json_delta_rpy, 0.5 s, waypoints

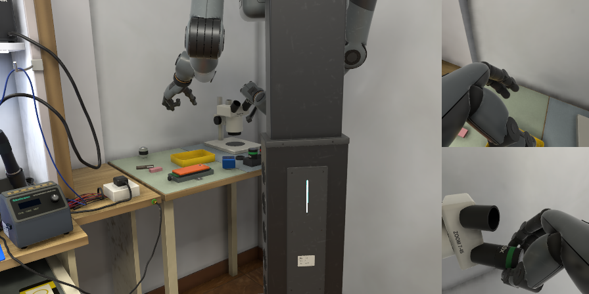R 534 90 990, 91 -21 -35, 40 59 70, 30, tips 16 21 124, 25 68 125, 6 67 124, -14 43 57. L 359 370 994, 57 -32 -76, -30 -94 17, 74, tips 17 -2 124, 28 -92 125, 6 -92 125, -13 -40 67. Base. Camera -1078 251 1178, 97 -2 -24, -2 -100 -2

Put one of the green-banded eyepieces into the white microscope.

{"right": {"position": {"x": 1.0, "y": 0.6, "z": -2.2}, "rotation": {"roll": -0.9, "pitch": -0.2, "yaw": 0.8}, "grip": 0.39, "thumb": {"thumb_x": -0.3, "thumb_y": -4.0, "thumb_z": 0.1}, "index": {"index_x": 0.2, "index_y": 3.8, "index_z": 0.2}, "middle": {"middle_x": 0.0, "middle_y": 4.6, "middle_z": 0.3}, "ring": {"ring_x": 0.1, "ring_y": 0.1, "ring_z": 0.0}}, "left": {"position": {"x": 1.0, "y": 0.2, "z": -0.3}, "thumb": {"thumb_x": 0.1, "thumb_y": 0.3, "thumb_z": 0.0}, "index": {"index_x": -0.2, "index_y": -0.2, "index_z": 0.0}, "middle": {"middle_x": 0.0, "middle_y": 0.6, "middle_z": 0.0}, "ring": {"ring_x": 0.0, "ring_y": 0.0, "ring_z": 0.3}}, "base": {"forward": 0.3, "left": 0.0, "turn_left": 0.0}}
